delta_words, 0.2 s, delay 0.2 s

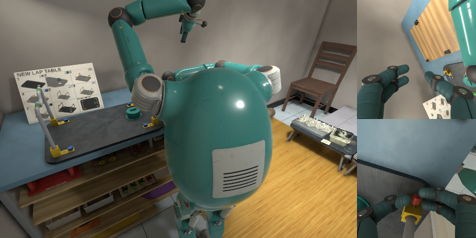R -108 579 914, -23 96 -15, 77 8 -63, 14, tips 0 -18 130, 12 11 130, -12 15 131. L 22 162 1021, -19 65 73, -16 71 -68, 27, tips 0 23 145, 12 -21 147, -12 -21 147. Base. Camera 1466, -1 54 84, 100 1 0

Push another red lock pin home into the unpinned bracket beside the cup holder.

R right 1 away 1 tipaway 0 open 4t500499499i500505501m500502500 Li500500500m500500500 B500500500
